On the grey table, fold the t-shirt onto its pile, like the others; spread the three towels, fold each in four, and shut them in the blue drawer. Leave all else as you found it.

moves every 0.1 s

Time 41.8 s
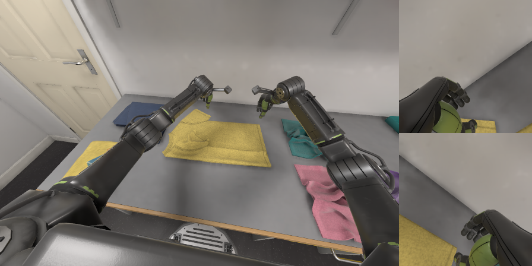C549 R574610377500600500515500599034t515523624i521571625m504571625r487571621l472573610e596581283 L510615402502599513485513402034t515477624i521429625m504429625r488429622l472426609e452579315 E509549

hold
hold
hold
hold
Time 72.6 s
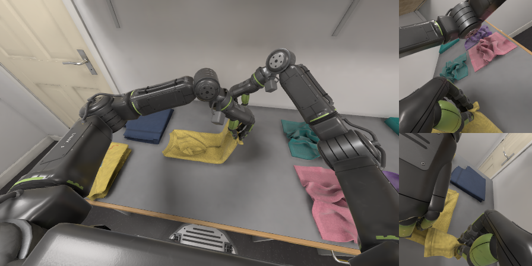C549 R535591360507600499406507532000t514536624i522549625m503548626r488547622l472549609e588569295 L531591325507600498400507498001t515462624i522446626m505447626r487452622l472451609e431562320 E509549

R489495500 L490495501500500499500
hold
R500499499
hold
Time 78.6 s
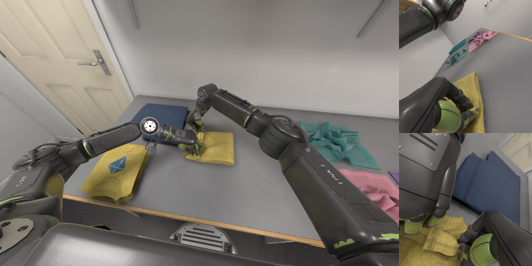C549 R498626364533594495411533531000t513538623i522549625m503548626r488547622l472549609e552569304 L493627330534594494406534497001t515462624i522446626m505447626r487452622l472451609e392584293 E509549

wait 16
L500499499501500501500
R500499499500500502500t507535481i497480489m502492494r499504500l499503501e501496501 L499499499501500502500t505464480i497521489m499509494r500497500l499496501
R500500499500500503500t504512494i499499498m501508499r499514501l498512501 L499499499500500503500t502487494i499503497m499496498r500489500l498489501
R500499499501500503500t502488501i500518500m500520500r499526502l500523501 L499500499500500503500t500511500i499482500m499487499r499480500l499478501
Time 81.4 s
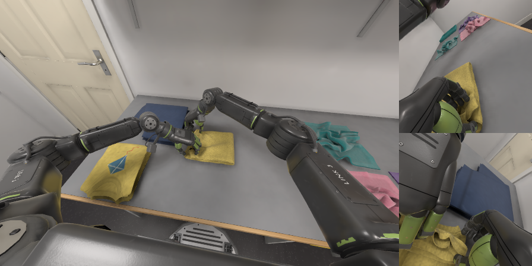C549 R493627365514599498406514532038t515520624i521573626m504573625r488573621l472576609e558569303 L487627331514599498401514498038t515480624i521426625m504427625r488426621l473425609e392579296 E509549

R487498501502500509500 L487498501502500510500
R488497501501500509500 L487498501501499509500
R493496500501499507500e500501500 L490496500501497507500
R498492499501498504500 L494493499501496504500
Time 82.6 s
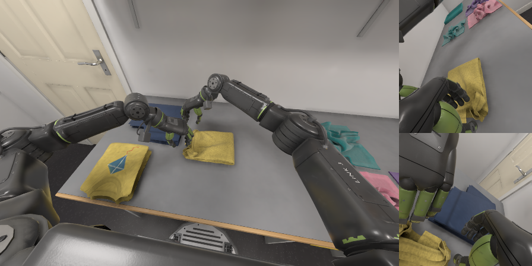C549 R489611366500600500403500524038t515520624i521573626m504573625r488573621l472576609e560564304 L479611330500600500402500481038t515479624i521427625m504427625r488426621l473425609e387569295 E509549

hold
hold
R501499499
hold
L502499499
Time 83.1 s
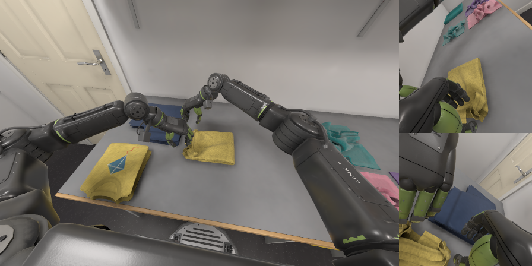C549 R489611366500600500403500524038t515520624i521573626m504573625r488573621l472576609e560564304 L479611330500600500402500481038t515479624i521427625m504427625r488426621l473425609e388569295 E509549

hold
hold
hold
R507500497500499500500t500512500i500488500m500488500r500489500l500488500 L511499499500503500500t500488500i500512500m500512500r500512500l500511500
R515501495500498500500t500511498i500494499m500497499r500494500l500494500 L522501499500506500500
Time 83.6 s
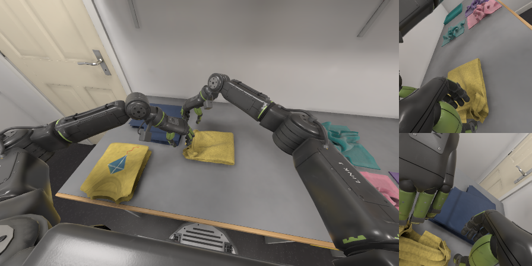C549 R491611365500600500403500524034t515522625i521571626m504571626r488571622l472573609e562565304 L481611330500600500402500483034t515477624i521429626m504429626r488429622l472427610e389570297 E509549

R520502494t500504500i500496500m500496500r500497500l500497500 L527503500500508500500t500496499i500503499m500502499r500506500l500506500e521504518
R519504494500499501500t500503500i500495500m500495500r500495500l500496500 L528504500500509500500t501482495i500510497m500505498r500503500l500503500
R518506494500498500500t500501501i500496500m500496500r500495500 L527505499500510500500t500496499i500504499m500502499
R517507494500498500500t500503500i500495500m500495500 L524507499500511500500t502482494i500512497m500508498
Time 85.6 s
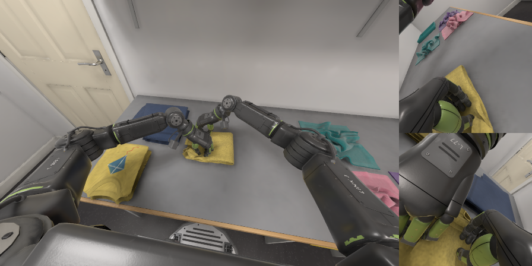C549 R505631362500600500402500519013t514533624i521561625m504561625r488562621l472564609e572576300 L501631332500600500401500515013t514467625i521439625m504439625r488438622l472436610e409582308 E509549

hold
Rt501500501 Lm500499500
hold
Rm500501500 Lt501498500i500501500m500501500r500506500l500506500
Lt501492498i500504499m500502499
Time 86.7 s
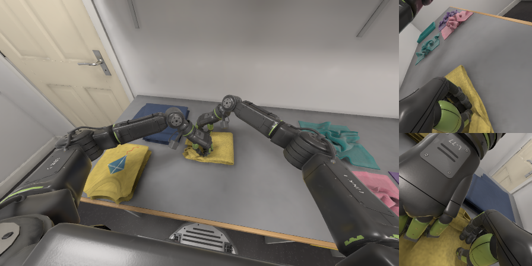C549 R505631362500600500402500519013t515533625i521561625m504561625r488562621l472564609e571576300 L501631332500600500401500515001t516459622i521444624m504443624r488445622l472443609e409582308 E509549

Lt500504502
Rt501499499i501500500 Lr500502500l500502500
Rm499501500 Lm500501501r500502500
Lt500502500
Rt501498500r500499500l500499500 Ll501501500
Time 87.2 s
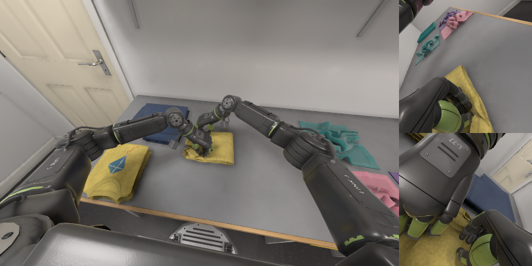C549 R505631362500600500402500519014t515532623i522561625m503561625r488562621l472564609e571576300 L501631332500600500401500515004t516462623i521444625m504444625r487447622l472445609e409582308 E509549

Rt501504499i499498499m500499500r500494500l500494500 Lr500501500
Rt501511497i499494498m501497499
Rt502518495i499491497m501495499
Rt502516494i499491497m501496498 Lt500501501
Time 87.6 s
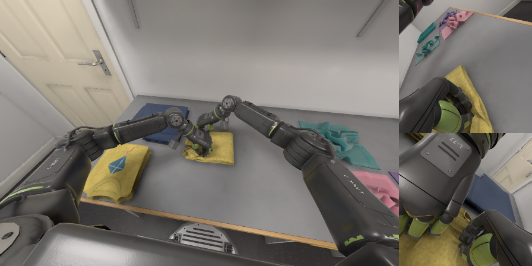C549 R505632362500600500402500519000t516542621i521556624m504558624r488556621l472558609e571577299 L501631332500600500401500515004t516463623i521444625m504444625r487448622l473446609e409582308 E509549

Rt501508497i500495498m500497499r500499500
Rt500503499i500496499m500499500r500499500l500499500
Rt500499501i500498500m500501501
Rt500497502r500499500l500498500 Ll500501500
Rt500497502i500499500m500501501r500499500 Lr500501500
R499499499t500491503i500506502m500507502r499505502l499505501 L498501499t499507501i500494502m500494501r499494501l498494502
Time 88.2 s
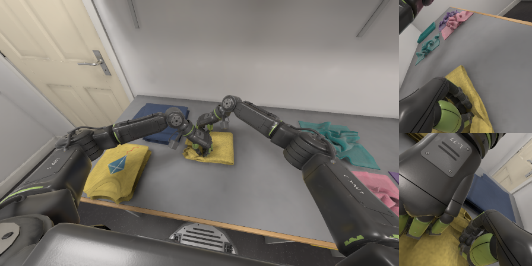C549 R505632362500600500402500519000t515541622i521556624m504557624r488555622l472556610e571577299 L501631332500600500401500515005t515463624i521444625m504444625r487448622l473447609e409582308 E509549

R498499499t499473505i501524504m499524504r499522504l498520502 L497501499t499524503i501476504m500481503r499477503l496478503
R497500499t500458503i500540502m500536503r500536502l498536498 L497501500t500539501i500461501m500461501r499457501l497463499
R498501499t500458500i500537500m500536500r501537498l500531497 L497501500t500538499i500462499m500466501r500463500l501463494
R499502500t501462495i500531495m500529496l503520495 L498502499500500500500t501532496i499468495m500470499r502472497l503476493
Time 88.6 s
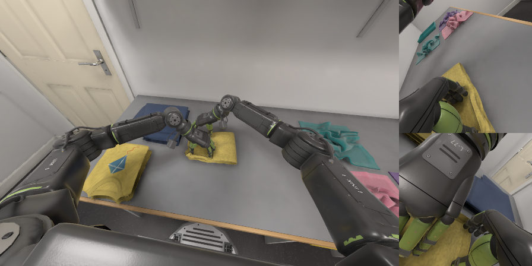C548 R503631362500600500402500519075t515505627i521595627m504594627r488593623l470592608e571576300 L500631332500600500401500515077t515500626i521405627m504412627r486409624l470407608e409582307 E509549

R500503500t501471493i500519494m500520495r500513497l503511495 L499502499t501522495i500480495m500474496r503479494l503488495
R500501499t501479494i500507498m500505499r500505499 L499501499t501514496i500488496m500478496r502483494
R499500499i500497501m500497501 L498500499t500501500i500499500m500483496r501490496
R498499499t500496499i500493503m500494502 L498499499t499493502i500507502r499503501
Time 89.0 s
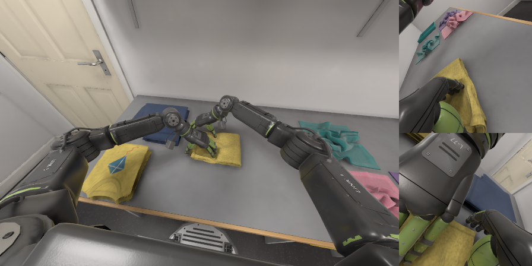C549 R502632362500600500402500519096t516480620i521604624m504603625r488601622l473596606e569577300 L498632332500600500401500515096t516515622i521391623m504389622r489390618l472400605e407582306 E509549

R497499499t500501501l499504498 L497499499t499491503i500509503m500497500r499508503
R497498499t500505501 L497499499i500507502m500502501r499508503
R497498500t500507502m500499500 L498499500i500505501m500505502
R497499500t500509503 L498499500m500507502
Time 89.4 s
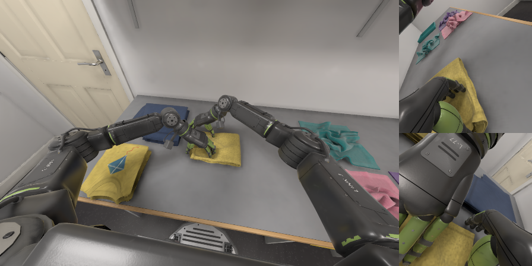C549 R501632363500600500402500519096t516485621i521601626m504600625r488601622l473597606e568576300 L497632332501600500401501515096t515507624i521400625m504390623r488398621l472400605e406582306 E509549

R498499499t500508503 L497500500t500499500i500503501m500508502
R498499499t500508502 L497500500i500502500m500508501
R497499499t499507502 L497499500m500507501e498496501
R497499500t499507501 L497499499i500501500m500506501
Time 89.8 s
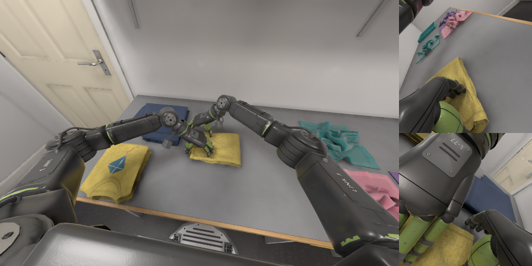C549 R499632363500600500402500519094t515492624i521601626m504600625r488601622l473598606e567576300 L496631333500600500401500515092t515506625i521402625m504398625r488399621l472400605e405581306 E509549

R497499500 L497500499m500505501
R497499499t500505501 L497500499i501499500m500504501
R497500499 L497499500m500504501
R498500499 L498500500
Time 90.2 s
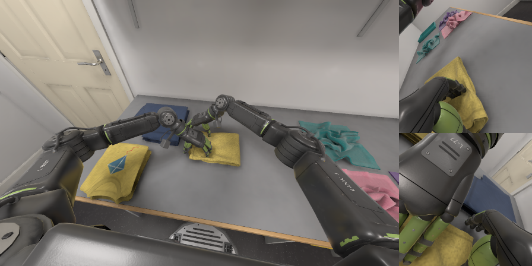C549 R498632363500600500402500519091t514495624i521601626m504600625r488601622l473598606e565576301 L494631333501600500401501515091t515506625i522401625m504400626r488399621l472400605e404580305 E509549

R498499499 L498500500i500499500
R497499499t501502501 L497500499
R497499500 L497499499
R497500500 L497499500
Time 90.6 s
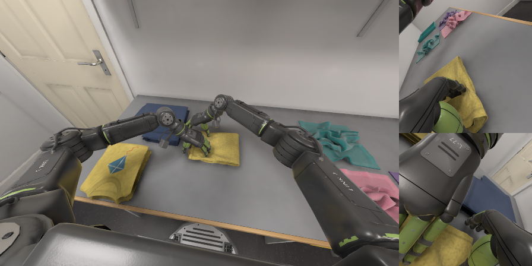C549 R497632363500600500402500519092t515494625i521601626m504600625r488601622l473598606e564576301 L493631333501600500401501515092t515506624i521400625m504400626r488399621l472400605e403580305 E509549

R497500499 L497500500m500502500
R497500499 L497500499
R498499499 L497499499
R499496499 L498497500
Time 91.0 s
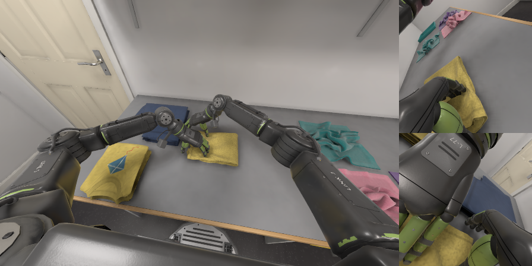C549 R495632363500600500402500519092t515494625i521601626m504600625r488601622l473598606e563576301 L492631333501600500401501515092t515506624i521400625m504400625r488399621l472400605e402580304 E509549

R499493499 L500493499i499500500
R500489499 L501488499
R501485499t500501500 L501485499
R502482499t500498499e503488503 L501482499m500499500
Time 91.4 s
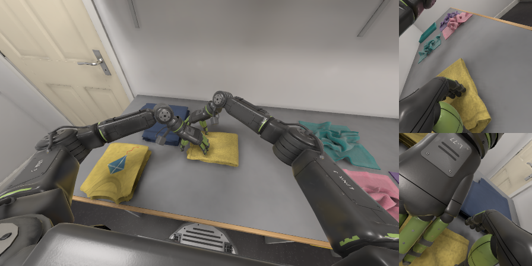C549 R495627363500600500402500519089t515496625i521601626m504600625r488601622l473598605e564574302 L492626333500600500401500515091t515506624i520400625m504402626r488399621l472400605e402579304 E509549

R501480498 L501480499m500498500
R501477498 L501478498
R501476499 L501476498i501500500
R501482499 L501482499
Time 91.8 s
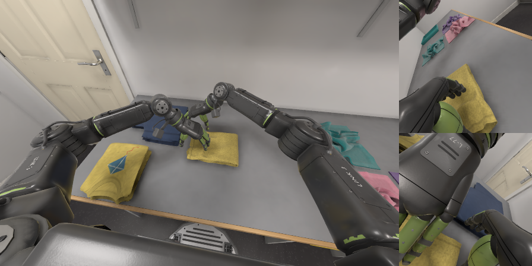C549 R495618363500600500402500519091t515494624i521601626m504600625r488601622l473598605e566569303 L492617333500600500401500515092t515506624i521400625m504400626r488399621l472400605e402575306 E509549

hold
L501498499
hold
Rt500503500m500498500r500498500l500497501 Lt500498500i500502500m500502500r500503500l500502501
R504498498t500513500i500490499m500488500r500488500l500489504 L502499498500497500500t500489500i500512500m500511500r500513500l500509504
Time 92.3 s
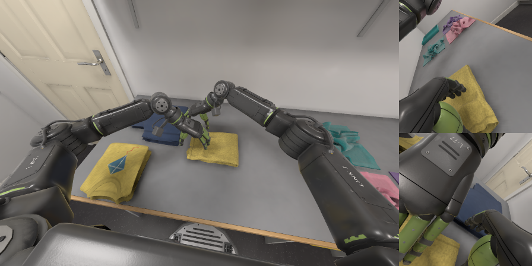C549 R495617363500600500402500519091t515494624i521601626m504600625r488600622l473597606e566568303 L492617333500600500401500515091t515506625i521400625m504401626r488399621l472400605e402574306 E509549

R510498498500499500500m500488500l500488503 L503498496500493500500t500489500m500511500l500509504
R515498498500498500500t500512500i500492499m500488500r500489500l499487501 L504498495500491500500t500490500i500511500m500511500r500512500l500509503
R516498497500498500500t500512500i500490500m500488500r500488500 L505498494500490500500t500490500i500511500m500512500r500512500l501511501
R516498497500498500500t500512500i500487500m500488500r500488500l499496498 L505498494500489500500t500489500i500512500m500512500r500512500l500513501
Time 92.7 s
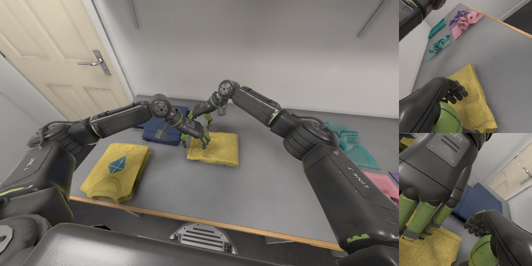C549 R501617363500600500401500517062t515510624i521588625m504585625r488586622l473579610e570569302 L493616331500600500400500502063t515493625i521415626m504415626r488415621l472413609e400574305 E509549

R516498498t500504500i500488500m500495500r500490500 L505497494500488500500t500490500i500510500m500507500r500505500l500505500
R517498498500498500500t500503500i500495500m500495500l500499500 L506497495500487500500t500493500m500505500r500504500l500504500
R518498497500498500500t500499500m500499500 L507497495500487500500t500495499i500504499m500504499l500502500
R519498497500498500500t500513498i500494499m500495499 L507498494500486500500t500501500i500501500m500502500r500501500l500501500
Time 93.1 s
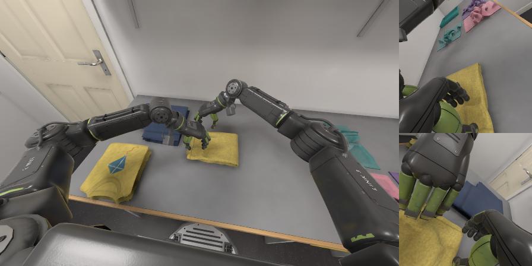C549 R508616362500600500401500514046t515516624i521578626m504577625r488576622l472578609e575569301 L495615330500600500401500483043t515482625i521425625m504424626r488423621l472421609e400574305 E509549

R519498498500498500500t500501500i500499500m500499500 L507498494500486500500t501494499i500504499m500503499r500501500l500501500
R518498498500498500500t501513498i500492499m500495499 L507498494500485500500t500499500i500499500m499500500e504499503
R518498497500497500500t500496500i500501500m500501500 L508498494500485500500t500499500
R519499497500497500500t500497500i500501500e510496497 L509498494500484500500m500499500
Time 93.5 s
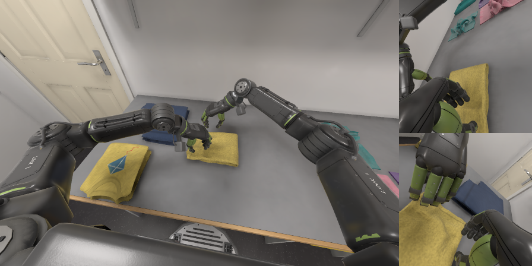C549 R516616362500600500401500510032t516525623i521572625m504573625r488576622l472578609e579569299 L498615328500600500408500461040t515480624i521426625m504425625r488424621l472422609e401574306 E509549

R518499498500498500500e509497497 L509499493500484501500
R518498498500498500500 L509499494500483501500t500501500
R517498497500497500500 L509499494500483500500
R517498498500497500500 L509498495500483500500
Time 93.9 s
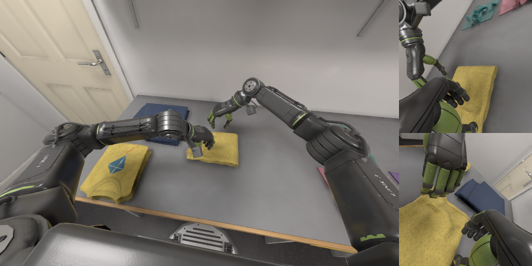C549 R523616361500600500400500507041t515519624i521575625m504575625r488576622l472578609e583569297 L502614325500600500421500439041t515481624i521425625m504425625r488424621l472422609e407577308 E509549

R516499498500498500500 L510499495500482500500
R515499497500498500500 L511499495500482500500
R514499498500497500500 L511499496500482500500
R513499498500497500500 L510499496500482500500
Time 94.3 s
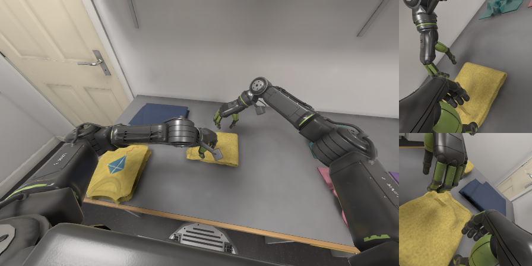C549 R530615361500600500400500503041t515519624i521575625m504575625r488576622l472578609e586569296 L506614324500600500440500420042t515481624i521425625m504425625r488424621l472422609e416581312 E509549

R512499498500497500500 L510499496500482500500
R510499498500497500500 L511499497500482500500
R509499498500498500500 L512499498500482500500
R508499498500498500500 L511500498501482500500
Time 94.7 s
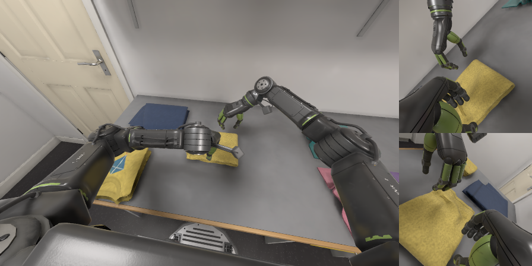C549 R535616360500600500400500499041t515519624i521575625m504575625r488576622l472578609e587569296 L511614323500600500465500406042t515481624i521425625m504425625r488424621l472422609e429584314 E509549

R507500498499498501500 L511500498502482499500
R506500498498499502500 L512501497502482499500e527499504
R506501499 L512502497502483499500e528492505
R506502499498499501500 L512502498502483499500e527491505
